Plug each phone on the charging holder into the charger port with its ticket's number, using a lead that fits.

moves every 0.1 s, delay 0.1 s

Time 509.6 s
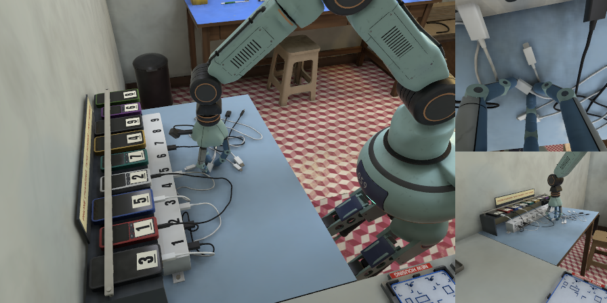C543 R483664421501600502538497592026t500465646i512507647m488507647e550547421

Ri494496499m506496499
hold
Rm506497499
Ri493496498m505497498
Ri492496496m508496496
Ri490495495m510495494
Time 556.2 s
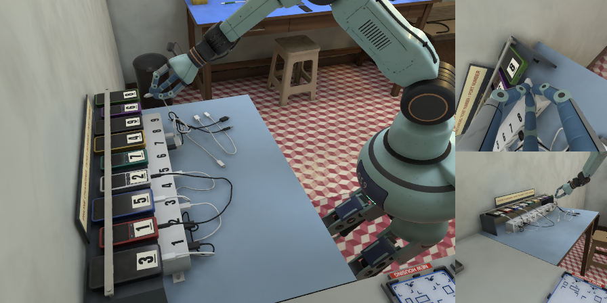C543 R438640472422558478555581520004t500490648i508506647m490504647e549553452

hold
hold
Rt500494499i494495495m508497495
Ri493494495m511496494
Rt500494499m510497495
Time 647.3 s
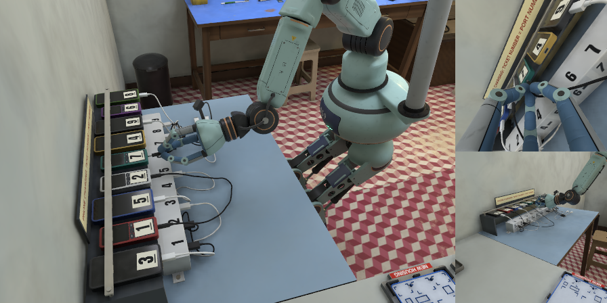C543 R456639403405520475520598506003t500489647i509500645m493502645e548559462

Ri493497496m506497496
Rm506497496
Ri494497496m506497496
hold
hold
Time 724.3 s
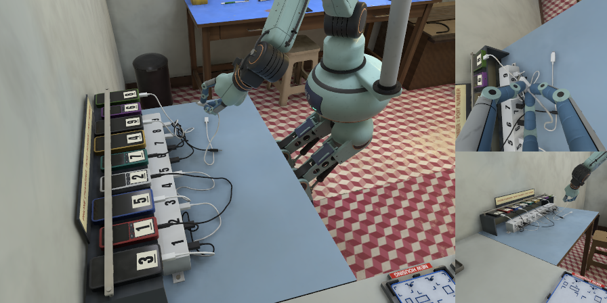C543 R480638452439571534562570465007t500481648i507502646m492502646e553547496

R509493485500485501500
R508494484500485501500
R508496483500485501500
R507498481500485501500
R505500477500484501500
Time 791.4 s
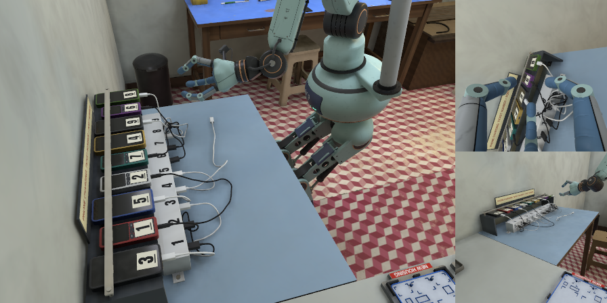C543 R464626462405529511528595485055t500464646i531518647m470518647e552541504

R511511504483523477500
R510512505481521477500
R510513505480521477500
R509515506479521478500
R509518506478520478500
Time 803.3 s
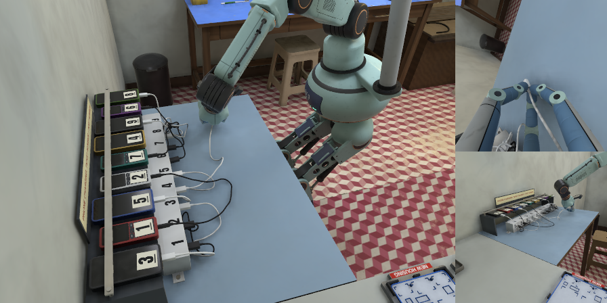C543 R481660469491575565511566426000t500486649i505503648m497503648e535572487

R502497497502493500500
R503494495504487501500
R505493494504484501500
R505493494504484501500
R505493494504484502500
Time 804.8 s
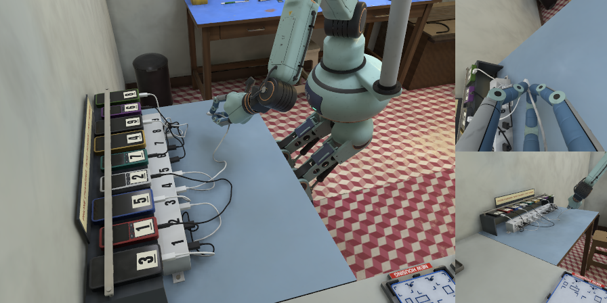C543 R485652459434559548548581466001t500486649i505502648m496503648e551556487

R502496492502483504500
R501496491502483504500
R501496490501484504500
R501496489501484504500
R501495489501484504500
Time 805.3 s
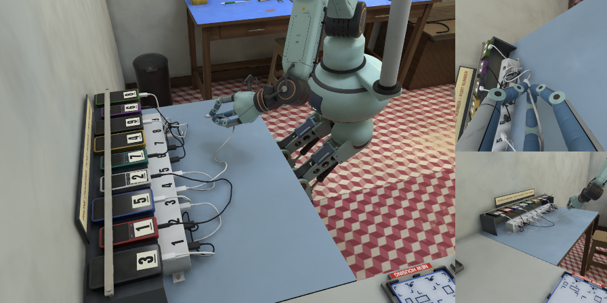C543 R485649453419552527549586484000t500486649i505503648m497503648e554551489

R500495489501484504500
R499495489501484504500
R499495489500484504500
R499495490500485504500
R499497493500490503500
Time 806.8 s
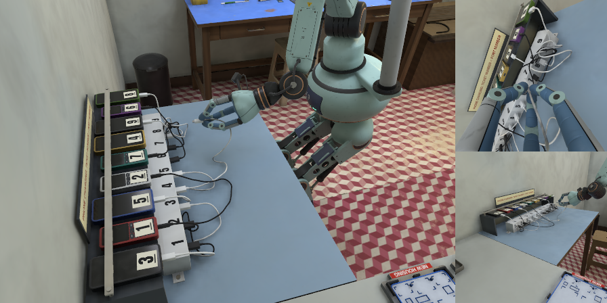C543 R478640436408540494539592503000t500486649i504503648m497503648e555548492

R481491483499498503500
R479492483499498503500
R478494485
R478496485500499502500
R477500486500499502500
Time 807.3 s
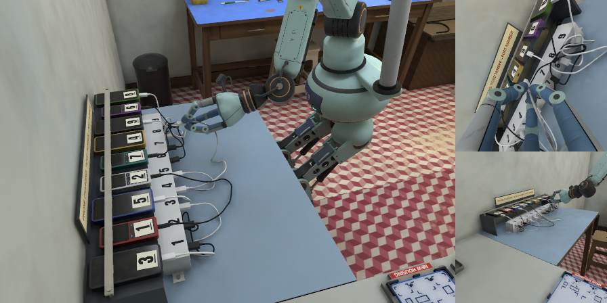C543 R467635427407535491535594503000t500486649i505503648m496503648e552552490

R477504488
R477507490500499501500
R478509491499498500500
R483511495496491500500
R490510499494486500500
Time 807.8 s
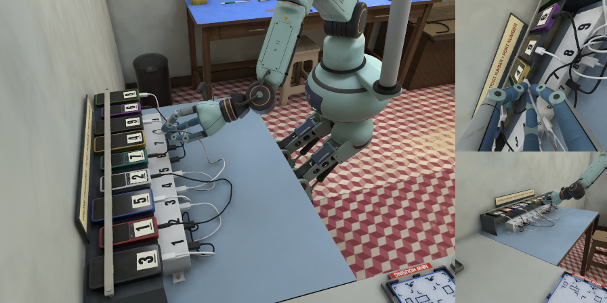C543 R455639421407534488534594504001t500486649i505502648m496503648e546561486

R497506502496489499500
hold
hold
hold
hold
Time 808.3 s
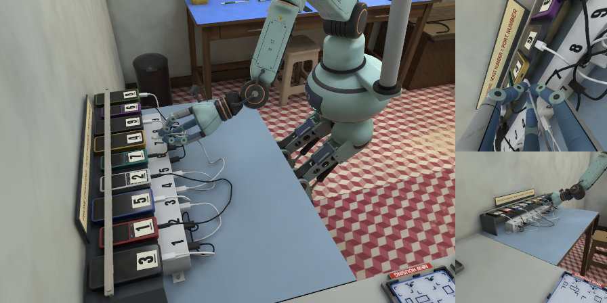C543 R454641420409534475534594504000t500486649i505503648m497503648e543559490

R497499499498500500500
R494499498497500499500
R493500498497500499500
R494500498497501499500
R496500499
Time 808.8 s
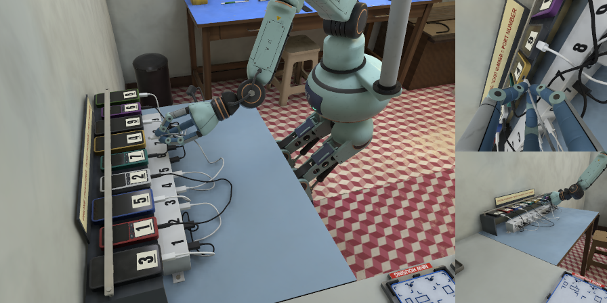C543 R452641420410534474535594500000t500486649i505502648m496503648e542560490

R498500499
hold
R500500500
hold
hold
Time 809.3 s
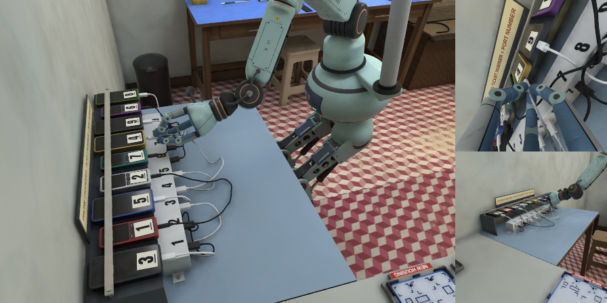C543 R451640419410534474535593499001t500486649i505502648m496503648e542561490

R500500500502500500500
R499499500504500501500
R499500500503500501500
R498500500
R498500500
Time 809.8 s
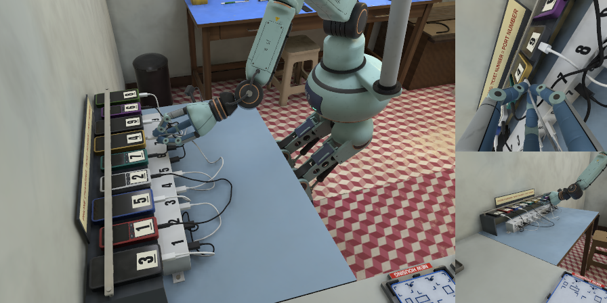C543 R450640419409534476535594502000t500486649i505503648m497503648e542561489

R497500500
hold
hold
hold
hold
hold
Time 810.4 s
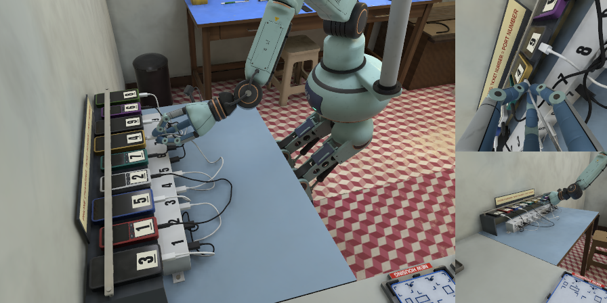C543 R450640419409534476535594502000t500487649i505503648m497504648e542561489

R500500500
hold
hold
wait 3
R499500500
R498501500
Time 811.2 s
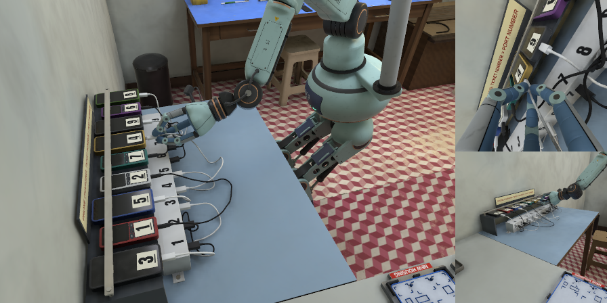C543 R450640419409534476535594502000t500487649i505503648m497504648e542561489

hold
R497500499
hold
hold
hold
hold
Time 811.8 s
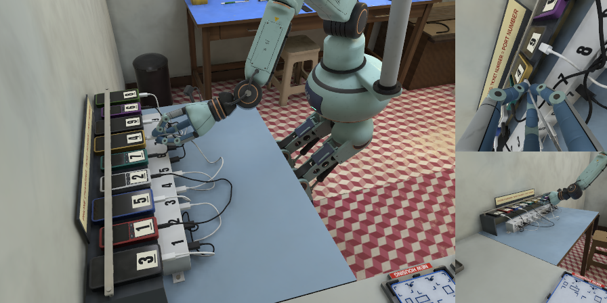C543 R450640419409534476535594502000t500487648i505503648m497504648e542561489

hold
R496500499
R494500498
hold
hold
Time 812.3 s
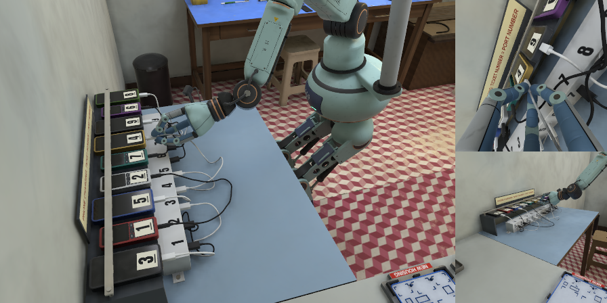C543 R449640419409534476535594502000t500487648i505503648m497504648e542562489

hold
hold
R496500499
R495500498
R493500498
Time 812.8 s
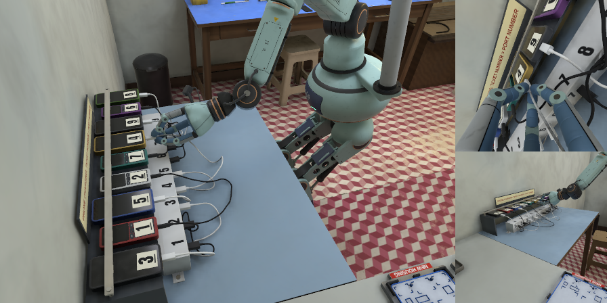C543 R449640419409534476535594502000t500487648i505503648m497505648e542562489

R492500498
R492499498
R492499497
hold
Ri474484480
hold
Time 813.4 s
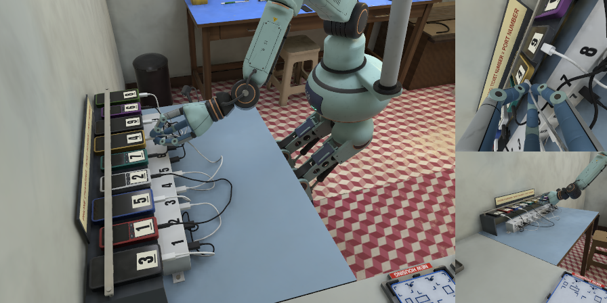C543 R448640419409534476535594502000t500488648i505505648m498505648e541562489

hold
R494500498
R496500499
R497501499
R499501499
R500501500
R501501500
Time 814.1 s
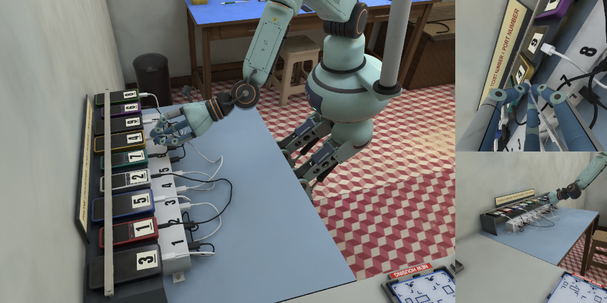C543 R448640419409534476535594502001t500488648i506504649m497505648e541562489

R501501500
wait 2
Rt500519489i478487483m520486484
Rt500509494i491494491m507493492
R501500500t500496497i507504497m491503497
Rt500493498i513507499m485506499
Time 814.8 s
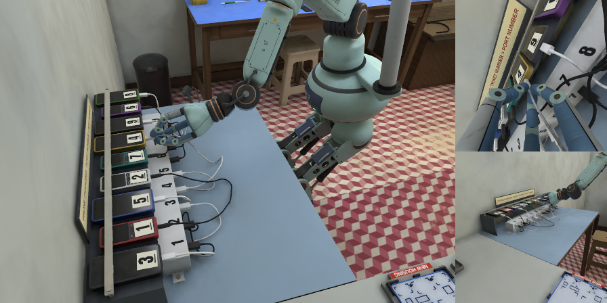C543 R449640419409534476534594502001t500486648i505503648m497504647e541562489

Rt500493499i515508500m483507501
Ri510506501m488505501
Ri504502501m496502501
Rt500500501
Rt500501500i499500500
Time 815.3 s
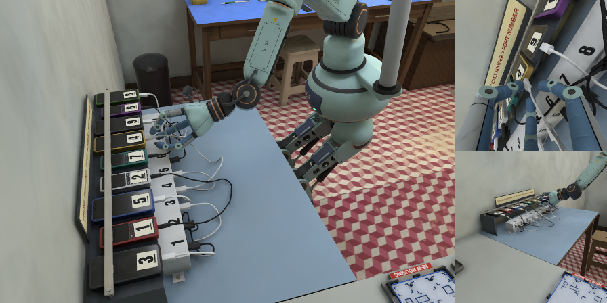C543 R449640419409534476535594502027t500478647i519511647m482510647e542562489

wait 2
R501500500
R502499500
R502498500
R503495501
R505491502
R508485502
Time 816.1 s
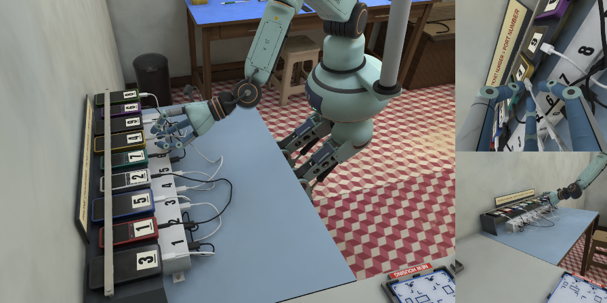C543 R450639419409534476535594502026t500479646i518511646m482510647e542561490

R511481503
R517477506
R524474510
R533473516
R541477521
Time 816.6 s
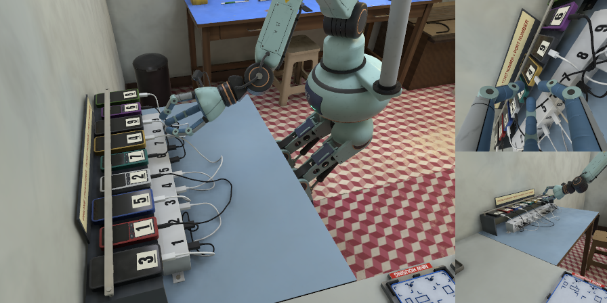C543 R458628422409534475534594502026t500479646i518511646m482510647e548551495

R534484519
R517493509
R503500502
hold
hold
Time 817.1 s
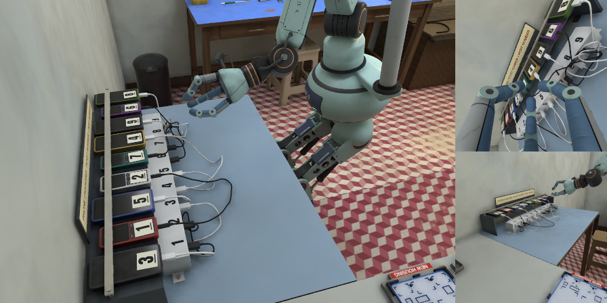C543 R471621429409534475535594502026t500479646i518511646m482510647e555541502

R500504512508502494500
R500510526515504486500
R500514538518503479500
R501516545517501474500
R501518549513498472500
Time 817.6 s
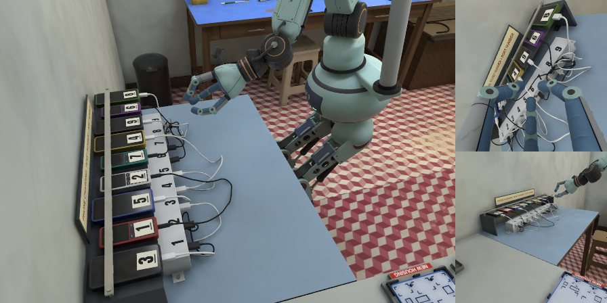C543 R470626440416553487551584517026t500479646i518511646m482510647e556538506

R499521551508495471500
R497523553502494474500
R496524551497494478500
R493524544496495485500
R491522533495496491500
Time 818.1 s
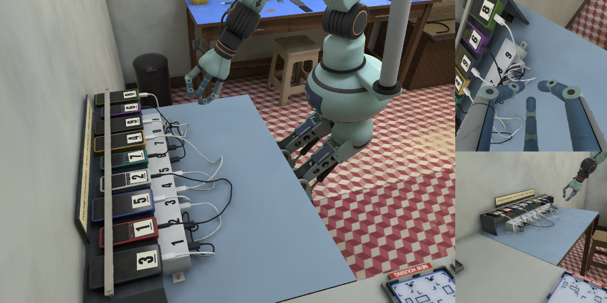C543 R470639467451587489581549532026t500479646i518511646m482510647e552533521

R494514519497498495500
hold
hold
hold
hold
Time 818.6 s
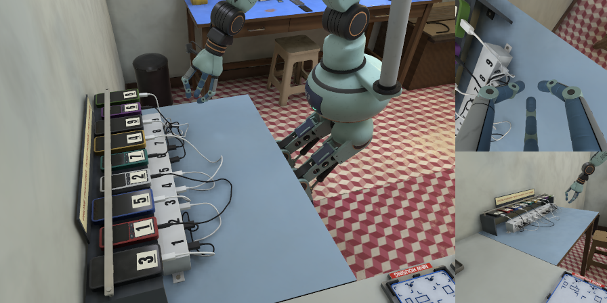C543 R468645476459590484584544533026t500479646i518511646m482510647e549534524

hold
hold
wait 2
R510490503t500488500i511506500m490506500
R520478506501500499500t500476500i521512500m479512500
R528469508t500466500i530517500m471517500
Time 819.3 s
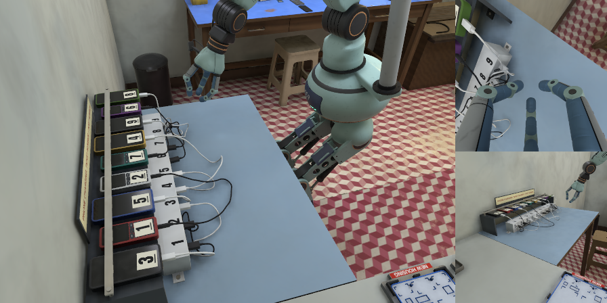C543 R470642477460590484584543533037t500473647i523514647m477513647e550533525

R532466508501500499500t500463500i533519500m467519500
R533464509t500463499i534519499m466520499
R533464509t500476500i525514499m475515499
R534464509
R532465509t500495499
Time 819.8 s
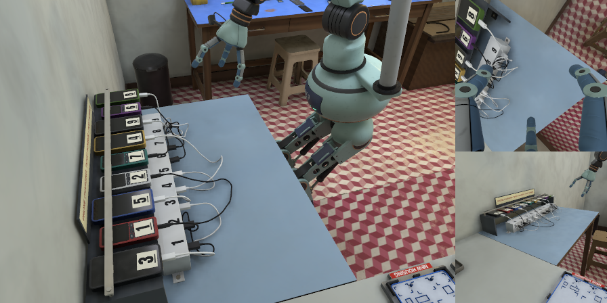C543 R488623482460590485584543533142t500422647i569540647m431540647e569523536

R529469507499500500500t500497500
R524475506
R514486504t500499500
R504495501
hold
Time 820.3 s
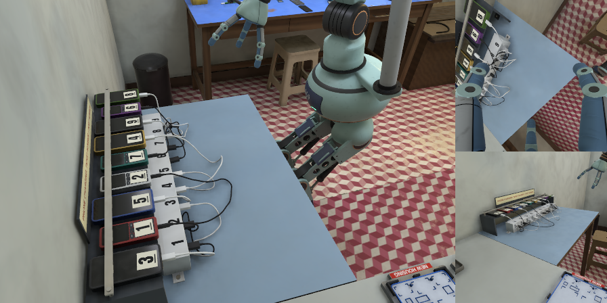C543 R500611486459590484584544533142t500418647i571541646m429541647e584519548

hold
hold
hold
hold
hold
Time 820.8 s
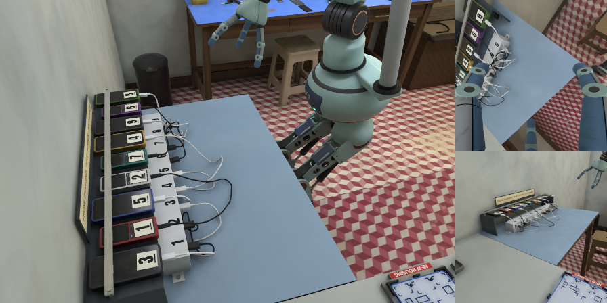C543 R499611486460590484584543533142t500418647i571541646m429541647e584519548

hold
hold
hold
hold
hold
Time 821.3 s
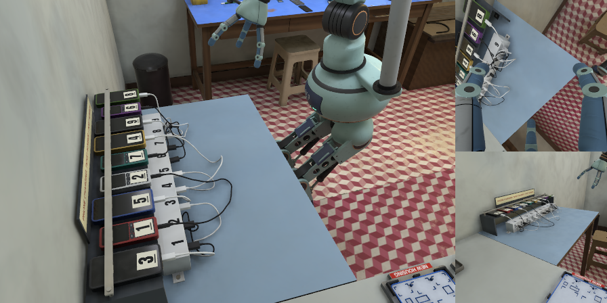C543 R499611486460590484584543533142t500418647i571541646m429541647e584519548

done
